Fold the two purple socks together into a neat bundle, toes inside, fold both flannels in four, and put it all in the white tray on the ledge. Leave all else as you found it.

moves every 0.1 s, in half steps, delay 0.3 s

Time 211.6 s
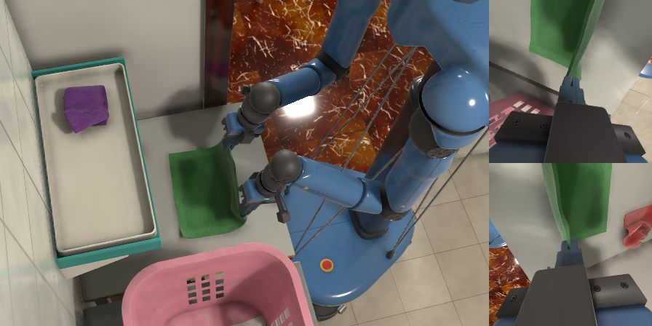C563 R515894459467594492409466477003e585871516 L526894413467594492590534526002e619871413

R548546512502500490500 L548548512504500491500
R531532507 L531532507502500494500
R515516503501500496500 L515516503
R504504501 L504504501500500497500
hold
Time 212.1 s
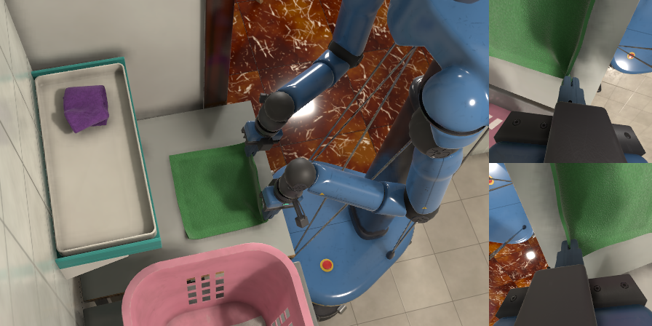C563 R529908463475597494406475477003e593871526 L540908416476597494593525526002e632869411

hold
hold
R488490499 L490490498
R475480497501500498500 L473480496501500498500
R457470495501500496500 L452470491501500496500
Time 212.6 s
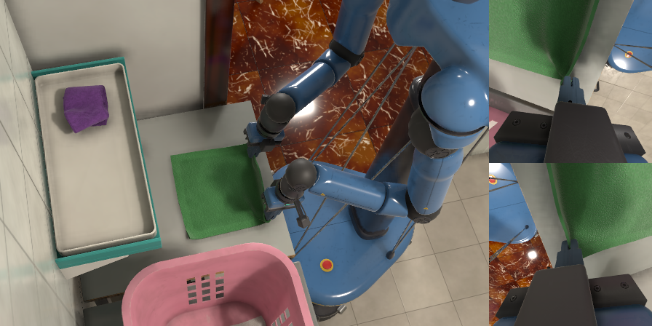C563 R529909463476597494406476477003e593871526 L541909417477597494593524526002e632869411

R442464491503500492500 L436464487502500494500
R432464489502500490500 L425466484502500490500
R428472488502500487500 L421472484504500488500
R426484490502500487500 L420482485504500488500
R428494488502500487500 L420494485504500488500
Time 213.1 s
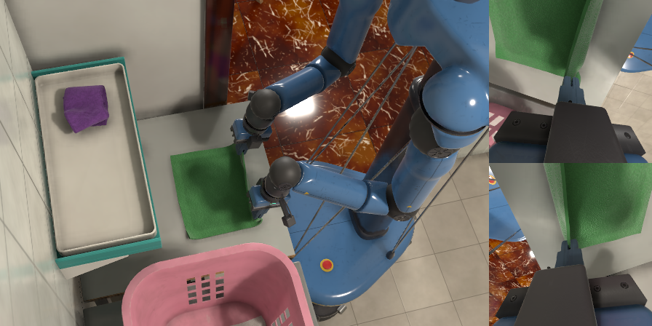C563 R519902461480598495405479477003e587871518 L530902414480598495594521527002e619871413

R429508489503500485500 L422508487503500485500
R431520491504500481500 L424520486505500482500
R435528491505500479500 L430528485505500479500
R442530491507500480500 L436530487504500481500
R450532492506500485500 L446532489501500484500
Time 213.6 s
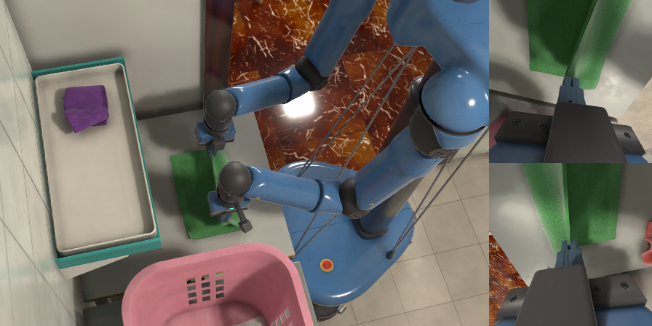C563 R497901458496600498403496476003e562866502 L506901410496600499596504527002e584867412

R457530495505500489500 L455530491502500487500
R471522497 L466522493
R481514499501500498500 L479514495500500497500
R490506500501500498500 L491508499
L497500500500500500500
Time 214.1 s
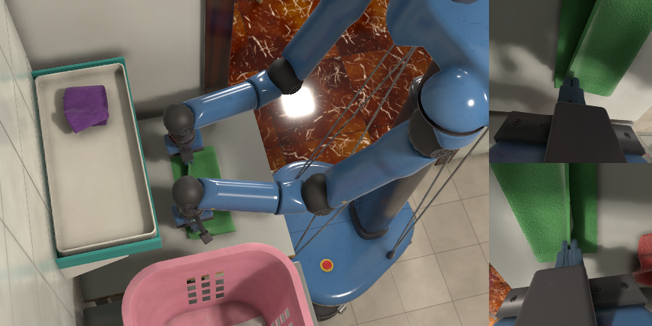C563 R484910455509600503403510476003e547859495 L491910407510599502596490527002e565858410

hold
hold
R498500499500500500540 L498500499500500500540
R496500499499500502540 L497500498499500502540
R494496498498500503540 L494498498499500504540
R491494499499500504532 L491496499499500504540
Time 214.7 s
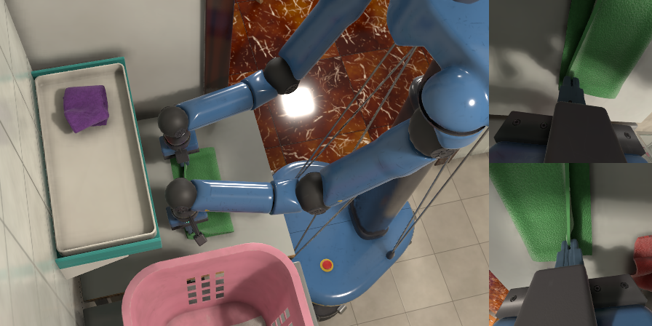C563 R483911455510599503403510476003e546858494 L490910406510599502596490527002e563857410

R491494499499500504500 L491494499499500504530
R491494496498500506500 L490494498498498506500
R490490498498504506500 L490490498498496506500
R492484497497510505500 L491484499500490507500
R494476498494520505500 L494476501503482507500
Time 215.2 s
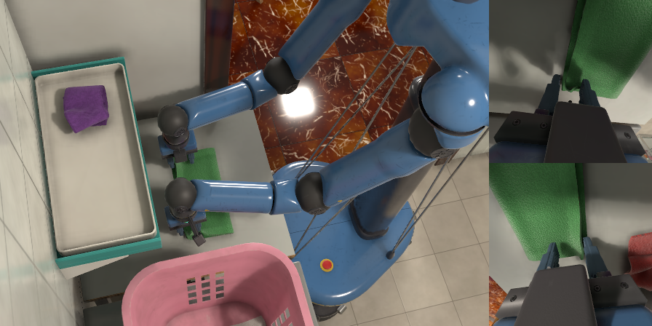C563 R480910455506600502403506476044e546858494 L487910406506600502596493527042e563857410

R498472499494528505500 L499472502504472508500
R503476500492532504500 L502474501504468508500
R506486502493534503500 L506484502505466506500
R506490502494534501500 L510490502507466505500
R506492502493536500500 L510492502505466503500
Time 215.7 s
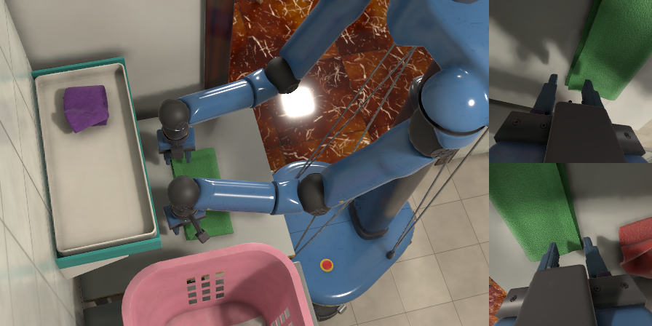C563 R479904454501600496400500493044e547859496 L486904406499600503590500543044e566858410

R507494505492536501500 L510494502505466503500
R507496505493534503500 L512496504507468505500
R507498505492534504500 L510498502507468507500
R505500503489534505500 L509502501506468509500
R504504505488532506500 L507504500506470512500
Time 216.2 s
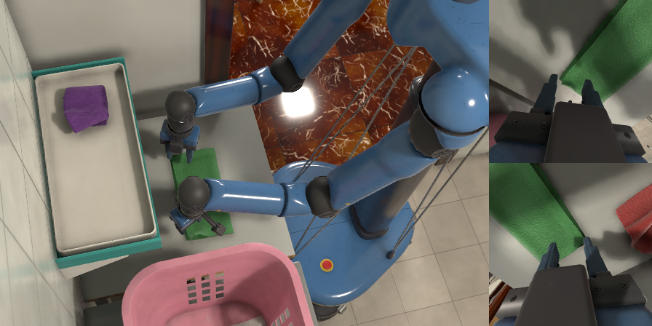C563 R480902455497599490403500523044e550861498 L488902406493600507574500568044e570860410

R502506504489532509500 L508506499508470513500
R504508505489532509500 L507506497508470513500
R503508507487532508500 L507506497506470512500
R501506506487532508500 L507508497506470512500
R501506506489532509500 L508508499507470515500
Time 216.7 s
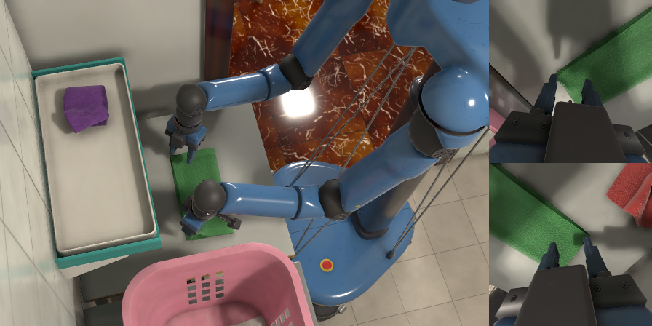C563 R481903456486598483417498555044e559866503 L491903406480598510548501588044e580865410

R503508507489532509500 L508506499507470515500
R503508507487530508500 L507506497508470513500
R503506507487530508500 L507508497506470512500
R501506508489532509500 L507508497505470513500
R501508508489532509500 L507506497507470515500
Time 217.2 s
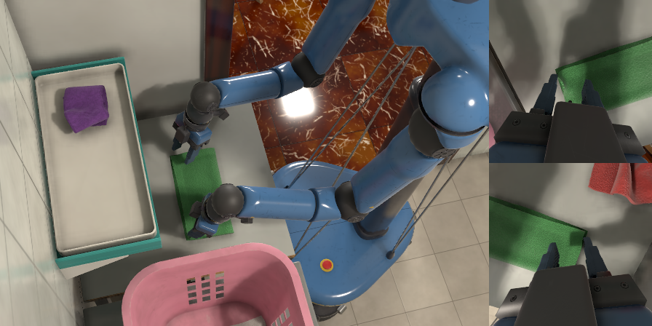C563 R482905458472593478438500578044e567869508 L492905406465593508520499598044e591869411

R501508508489532509500 L508506496508470513500
R503510507490530508500 L508510496506472512500
R501514506491524506500 L507514497505476511500
R499522504495514504500 L504524498504486505500
R500530503496506502500 L501530498502494501500
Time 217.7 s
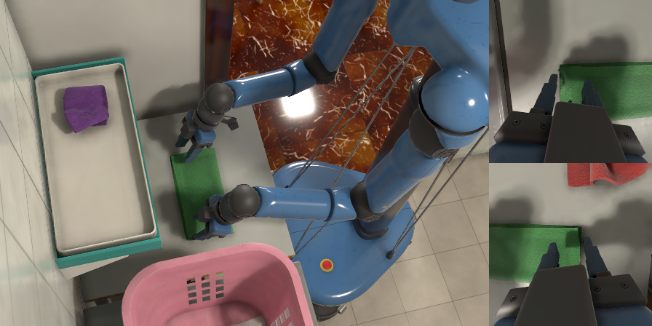C563 R482907460458588478464506593044e576870512 L494907405453588502492493599044e601871412

R500526500499502502500 L500526500
R500518500 L502518501
L502508501
hold
hold
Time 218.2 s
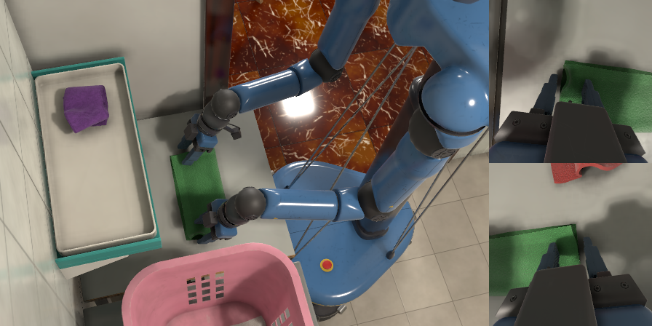C563 R482913461454586479473509596044e578871513 L495913404450586499483491598044e604871413

hold
R501506498501500498460 L499504502498500499460
R501506496501500498460 L499506504498500499460
R501504491501500498460 L498506510500500500460
R504506488501500498466 L495506514
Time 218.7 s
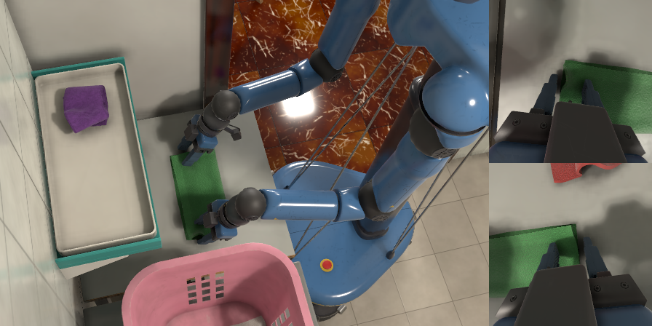C563 R482913461453586478473509596044e578871513 L495913405449586499483491598044e604871413

R502506487 L495506514498502499461
R500508490 L496506512
R501508491 L497508508
R501508491 L498508503
L499508502
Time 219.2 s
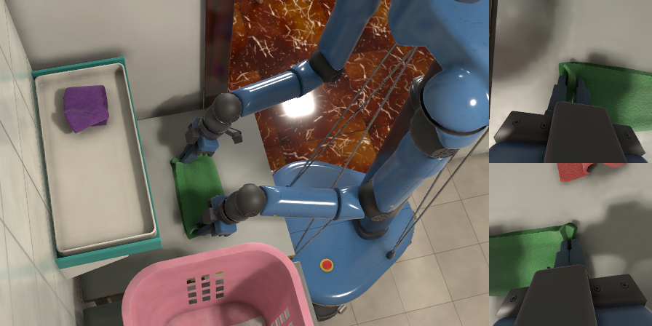C563 R483913457454586478473510596005e577871512 L494913408448586500483490598010e604871413

hold
hold
R498506499 L497506500
R498498499 L498498499
R500484500 L498484499501500498500
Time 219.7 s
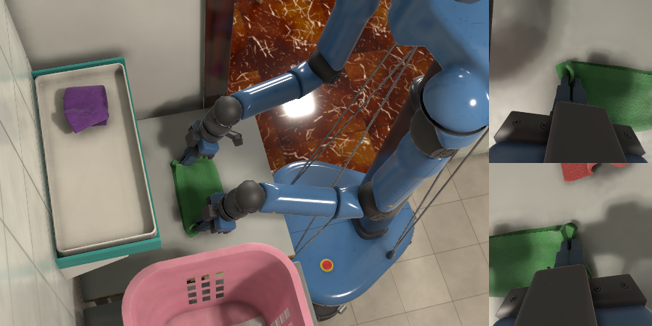C563 R483913456453586479473509596005e577871512 L494913409449586499483491598009e603871413

R500464500 L500464500
R501450498 L502450501
R503454500 L502454501
R502468501 L502468501
R500484500 L500484500
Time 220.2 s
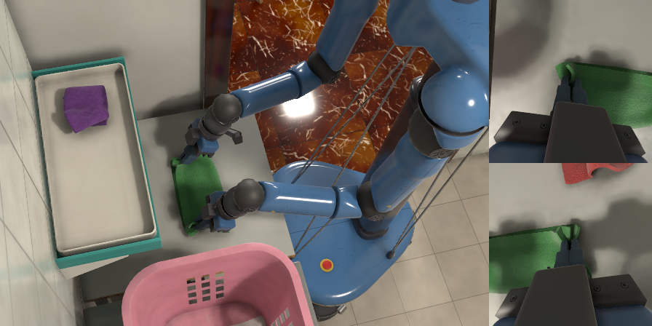C563 R483908456454586479473509596005e576870511 L494908409449586500483491598008e602871413

hold
hold
hold
hold
R500482500500500503500 L501482498499498502500
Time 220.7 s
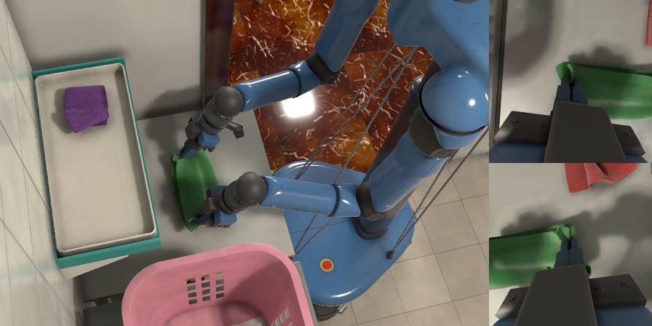C563 R483902456454586479473509596005e575870511 L494902409449586499483491598008e601871413

R498460496499500504500 L499460494499498504500
R496432492498502506500 L497432493500498507500
R495412489497502508500 L496412492499496509500
R495402489496502509500 L494400491499496509500
R494396488496502509500 L494398491498496510500
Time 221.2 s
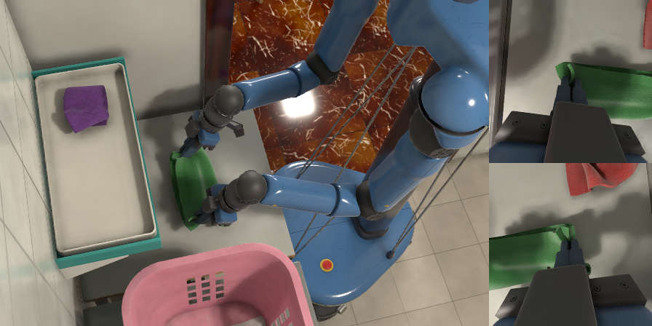C563 R483896455452585479473509596005e574870510 L494896408447585499482491598008e601870413

R492396490498504510500 L495396489498496510500
R494396488498504510500 L495396489498496510500
R494398488496502509500 L495398489499494509500
R494398488496502509500 L494398491500494510500
R489398488498502510500 L489398488499496512500
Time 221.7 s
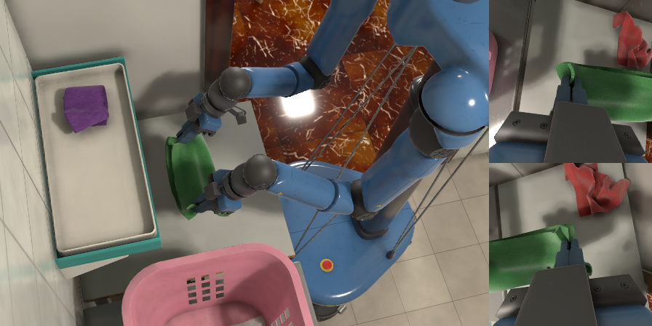C563 R481871453445580478475510596005e568868505 L493871406440580495480491597008e594869412

R484398484498502510500 L484400484498498510500
R476402478498502510500 L475402480496498512500
R468404475496502512500 L468404475497498515500
R463408472498502510500 L463406472499498516500
R459416471497500508500 L457412470497498515500
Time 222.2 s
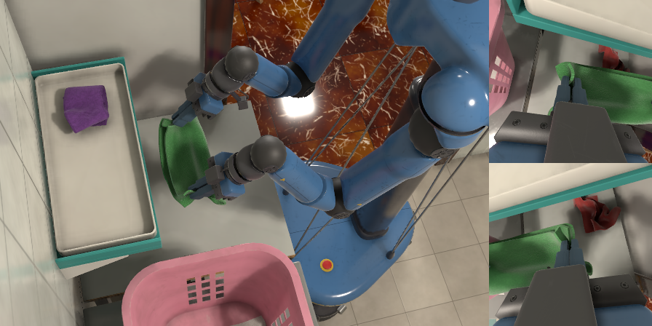C563 R478840449436573476476510597005e552860491 L490840402432573492477490597008e573862410

R446438465498500503500 L445434467
R433464463501500498500 L433454463498500499500
R421484459503498492500 L421472459500502490500
R413498456501498488500 L414486459503502482500
R414508459500498486500 L414494462504500481500
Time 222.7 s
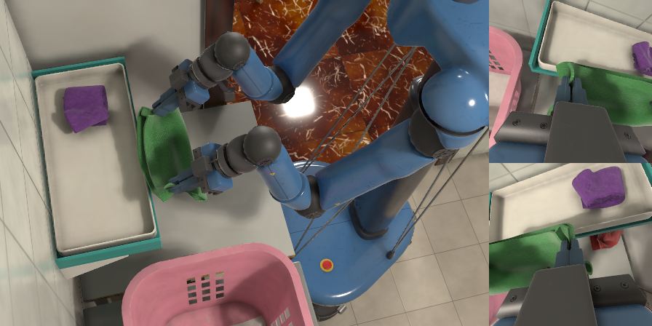C563 R466819440432569476477511597005e537846479 L477818394425565489477490597008e555850405

R419518463499498487500 L420496468501500481500
R426532473496498488500 L429502479500502483500
R437544482495498487500 L435508491498502486500
R445552488493498485500 L442512499496500488500
R454554489492498487500 L451514504496500488500
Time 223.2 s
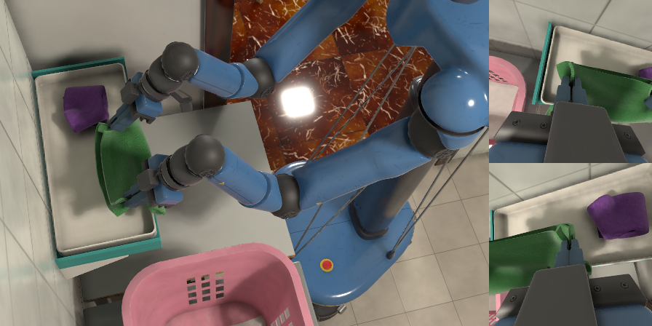C563 R443821429441577476477512596005e524831475 L455815383437577491476492597008e539831398

R466554493492498487500 L461516507496500488500
R476552496490498486500 L473516508495500487500
R485540497494498488500 L484512506495500489500
R491524499496498492500 L491508506497500493500
R497510498
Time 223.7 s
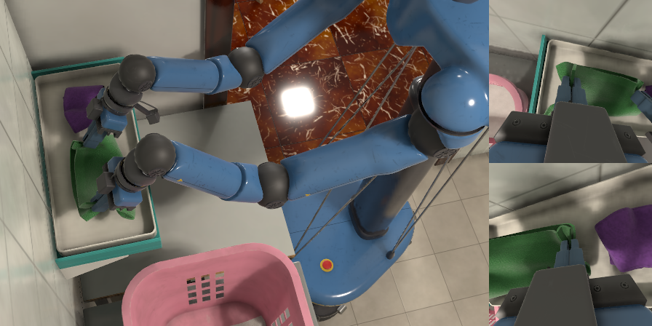C563 R430834425452583471477520595005e518825478 L441819383448585489476497597006e532820400

R500504500
hold
hold
L499500502498500499500
L499500502
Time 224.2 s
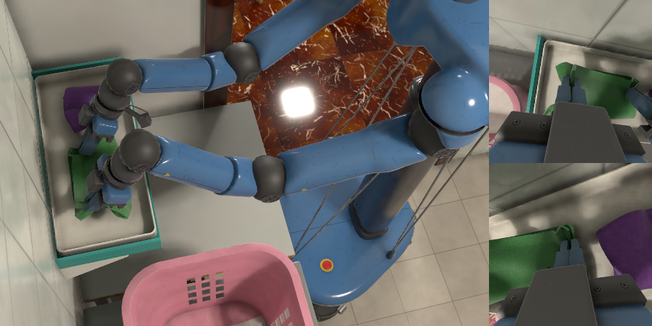C563 R429839425456584468477524594005e517824479 L439820384451586488476500597006e531818401

R500500500498500499521 L500500500
R499498502
R498496503500500500500
R499494504
R500486507502500501500
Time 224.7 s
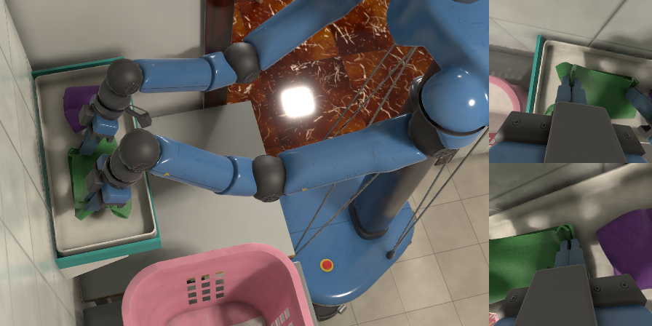C563 R429839425457584468477524594005e517824479 L439820384452587488476500597006e531817401

R501474513502500504500 L500498503
R505456518505500506500 L500496507498500499500
R509440526510502510500 L499494512496500499500
R516434540514502512500 L497492518496500499500
R524444560514502515500 L494490525494500498500
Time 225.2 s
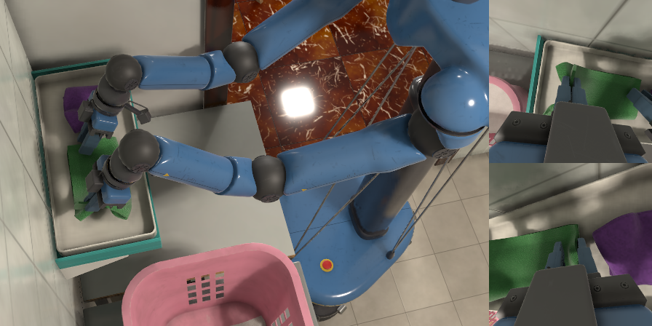C563 R428835427455584469476522595026e516823479 L439821384452587488476500597006e530817401

R531460578513502516500 L493490534491500499500
R535470590510502517500 L490490542491500499500
R537478594509502516500 L491490545490500498500
R543484589509502516500 L491492545490500498500
R552494576507500515500 L491500548487500498500
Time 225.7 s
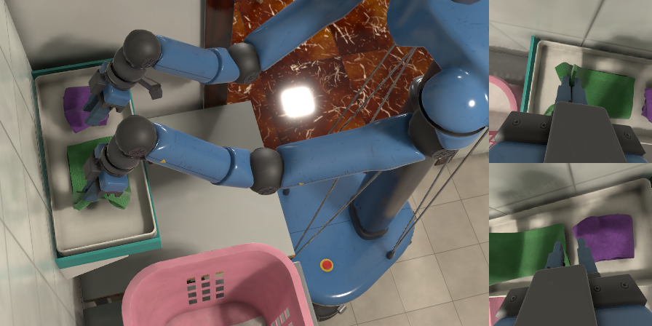C563 R434820443443580479476508597026e519830483 L437819391453586483476505597006e529815407

R562508558504500512500 L490508549483500496500
R568518545500500510500 L489514551481500496500
R570524539498500510500 L489516551481500496500
R568530535497500508500 L490518549481500496500
R564536530 L489518546481500496500
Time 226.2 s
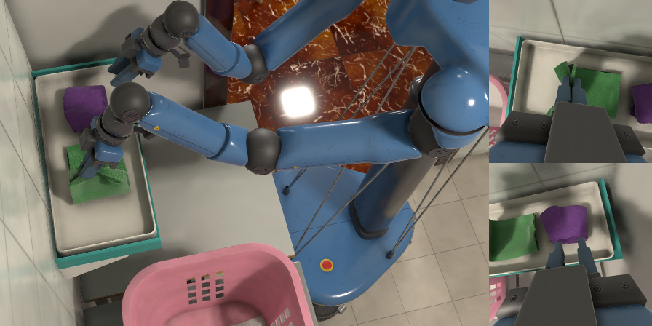C563 R446818462433573483476500597026e526842490 L434819403455586475476516596006e527812416

R556544522501500498500 L491524540482500495500
R544554514502500494500 L494526533483500496500
R540560509502500490500 L493528527485500497500
R539560508502500490500 L493528527485500497500
R539560508502500490500 L495528528485502497500
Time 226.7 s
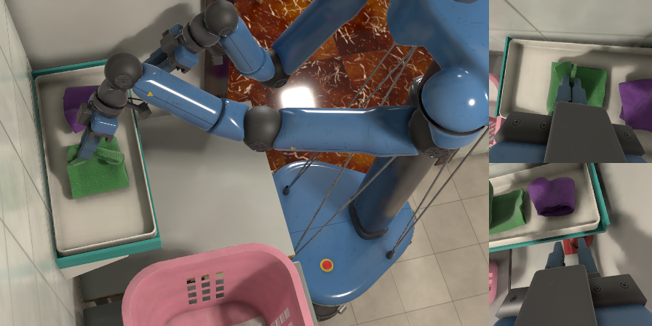C563 R465828471430569482476500597026e543858499 L431825417459581458478535591006e527808429

R538560509504500488500 L495528528487502498500
R533550509504500488500 L496522524490500498500
R524536507502500490500 L496514517491500499500
R513522502 L499510509494500498500
L500504503
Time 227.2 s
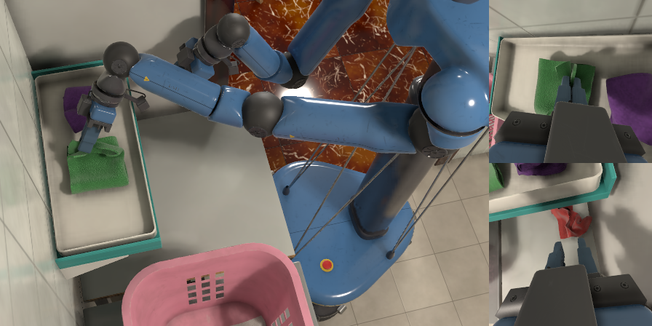C563 R475845474437576484476500597026e556864503 L429833424461576449479547586006e528804435

hold
R502498501
hold
L502498501500500500518
R500500500
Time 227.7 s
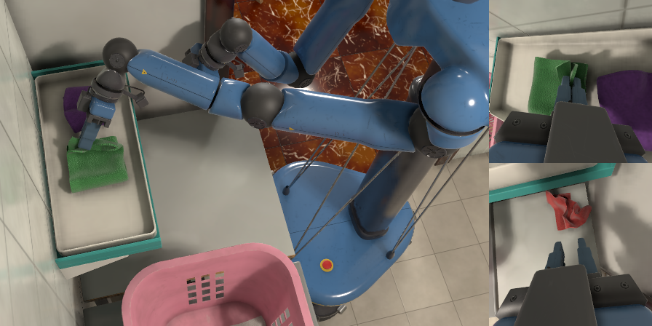C563 R477849474440579485476500597026e558865504 L429834426462575446480550584006e527802437

L499494502
L498492503
L499488504
L501486506
L500480507
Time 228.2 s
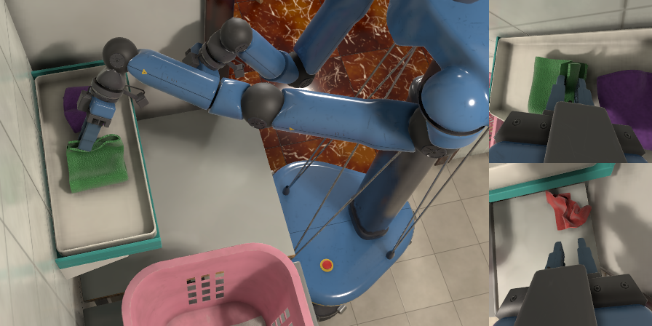C563 R478849474440579485476500597026e558865504 L428834426462575446479550584024e527800437

L499472512
L502464514505500503500
L512456514513502506500
L525458510520502509500
L534460504525502513500
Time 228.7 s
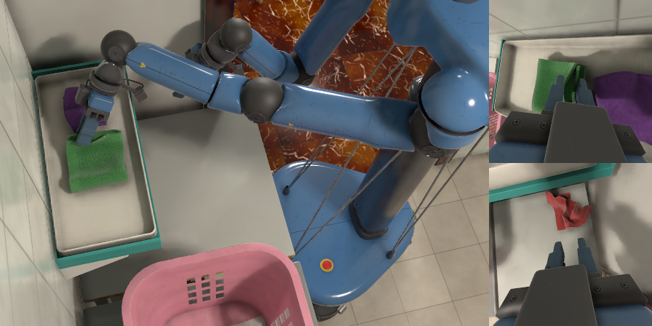C563 R478849474440579485476500597026e558865504 L428828428462575446479549584024e527797438

L540464499527502517500
L549470490529502518500
L557478481529502518500
L560484476529502518500
L557486474527502517500
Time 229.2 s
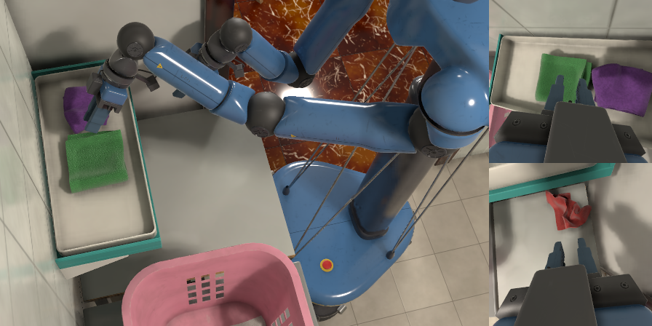C563 R478849474440579485476500597026e558865504 L436817430451579464476527593024e531816434

L544490479521502512500
L526496487511500508500
L511500495505498503500
L502500501
hold
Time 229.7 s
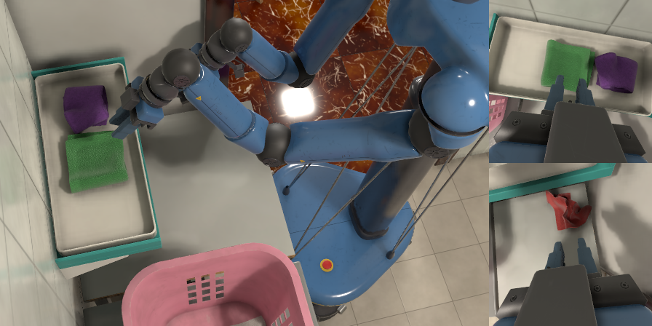C563 R478849474440579485476500597026e558865504 L450813425438577484477502597024e537830426

hold
R515514503501500496510 L520504499500500503512
R531532507503500492500 L542510500500500507500
R552552512504500488500 L567518503499500512500
R569568517503500485500 L586524506498500513500
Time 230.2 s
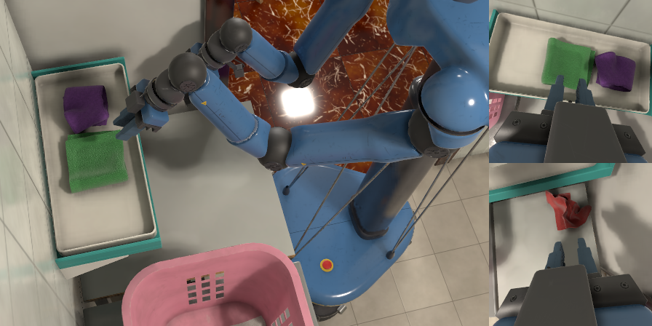C563 R478849475440579485476500597026e558866505 L451813424438576484476500597024e539832426

R573574517503500485500 L585540511497500508500
R572574516503500485500 L572558516
R563568515504500488500 L549580520501500491500
R557564513502500490500 L533598526503500482500
R554564513502500490500 L525604527503500482500
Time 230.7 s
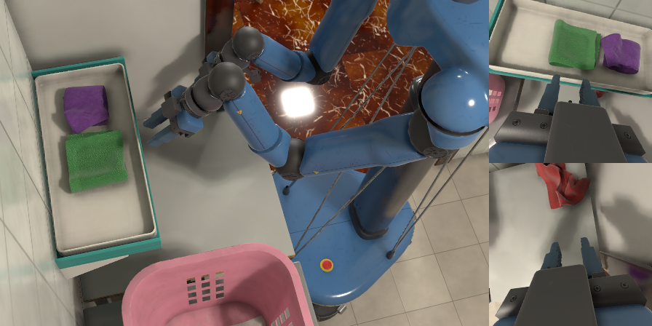C563 R494866479451586488476500597036e577871513 L471821426431571484476499597036e555849427

R554562513501500491500 L523606530504500483500
R551554511501500491500 L517604531504500483500
R545546509503500492500 L507600532503500485500
R533538509503500492500 L490600535504500488500
R525532506502500494500 L478600536504500488500
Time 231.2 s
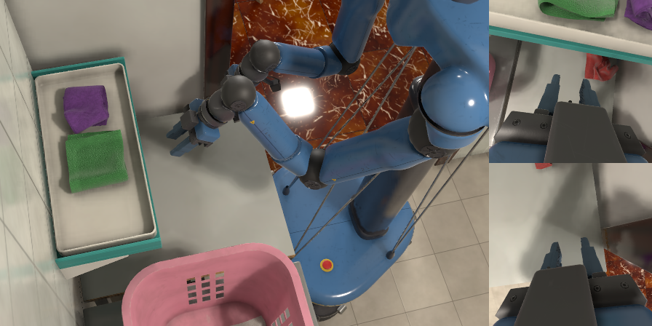C563 R509884482459591490476500597036e595871523 L479849434442580486476500597036e569859426

R521528505502500494500 L472598537502500490500
R520526507502500494500 L469598537502500490500
R518522505501500496500 L463594535503500492500
R515516503500500497500 L454586534503502492500
R509508501500500497500 L445580530502502494500
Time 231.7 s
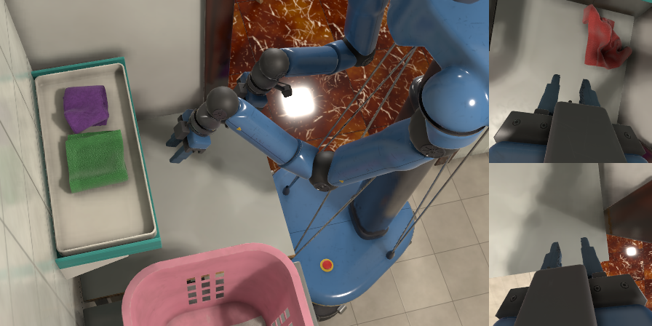C563 R518893484465593492476499597036e602869527 L475876443451587487476501597036e571860428

L437572527502500497500
L447556519502500497500
L462536512
L481514506
hold
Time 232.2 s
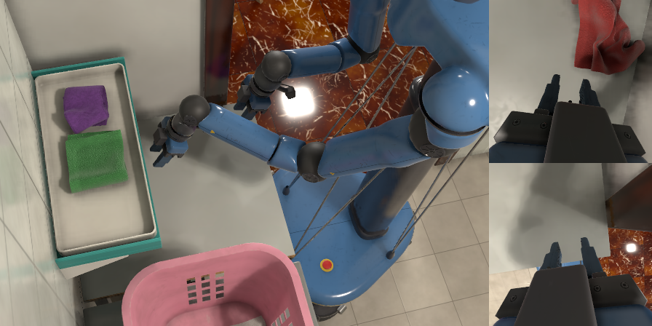C563 R520896485467594492476500597036e604869528 L463898451457590489476501597036e563854431

L500496500
hold
L496500499
L487508498502502501500
L475516497504502501500
